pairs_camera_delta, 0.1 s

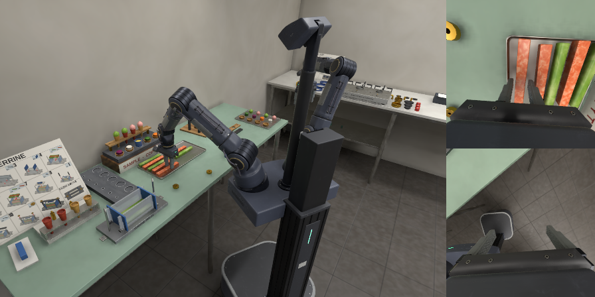R 484 -284 1653, -3 86 50, 90 -20 40, 110. L -297 92 1517, -3 86 50, -80 -33 51, 30. Base. Camera 888, 3 -86 -50

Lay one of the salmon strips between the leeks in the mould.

R: position x=+0 y=+0 z=+0 | L: position x=+0 y=+3 z=+2 | base forward=+0 left=+0 turn_left=+0.0
